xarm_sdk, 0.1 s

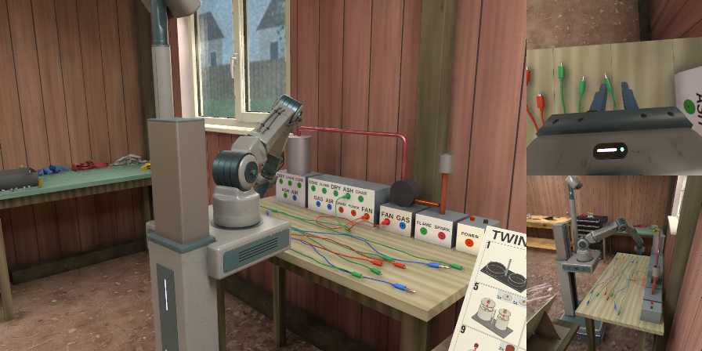R 582 408 56, 5 49 -87, 100 -10 0, 26. Base. Camera -765 -890 522, 71 67 -19, 68 -73 -2
arm.set_servo_cartesian([582.3, 408.4, 55.6, -179.9, -29.8, 84.4])
arm.set_gripper_position(201)
base.move(0.0, 0.0, 0.0)

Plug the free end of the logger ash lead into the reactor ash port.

arm.set_servo_cartesian([574.0, 414.9, 43.2, -179.8, -29.8, 86.8])
arm.set_gripper_position(217)
base.move(-0.1, 0.0, 0.0)
